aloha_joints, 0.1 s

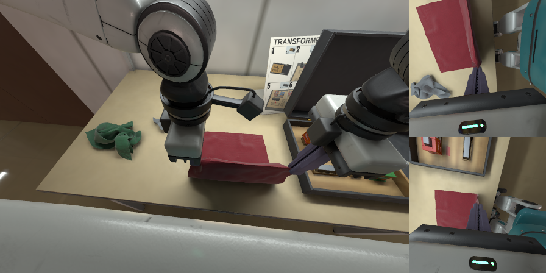R joints 134 54 -118 137 -66 79 -15, 293 -200 956, 0 0 -100, -100 -1 0, 2. L joints 125 21 -104 124 117 -73 5, 291 46 957, 1 0 -100, -100 0 -1, 2. Torso joints 309. Base. Head 6 54. Camera 142 7 1268, 58 6 -81, 10 -100 0
[2.173, 0.367, -1.817, 2.169, 2.038, -1.269, 0.088, 0.02, 2.345, 0.935, -2.057, 2.399, -1.153, 1.376, -0.269, 0.02, 0.309, 0.000, 0.000, 0.000, 0.099, 0.950]

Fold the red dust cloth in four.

[2.166, 0.350, -1.828, 2.219, 2.012, -1.229, 0.146, 0.00, 2.332, 0.948, -2.068, 2.458, -1.186, 1.353, -0.224, 0.02, 0.309, 0.000, 0.000, 0.000, 0.101, 0.949]
